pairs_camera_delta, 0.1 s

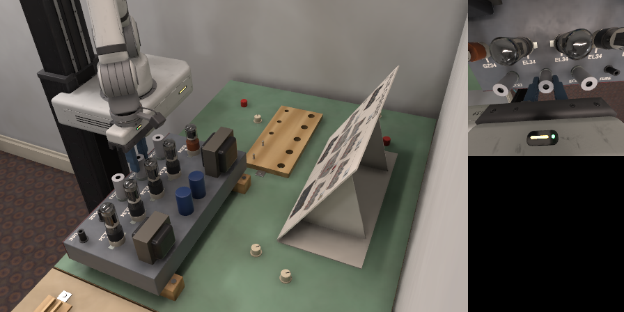R -223 15 1057, 6 78 62, -43 58 -69, 26. Base. Camera 795, -6 -78 -62

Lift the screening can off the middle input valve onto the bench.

position x=+0 y=-2 z=-1 grip=-26 | base forward=+0 left=+0 turn_left=+0.0
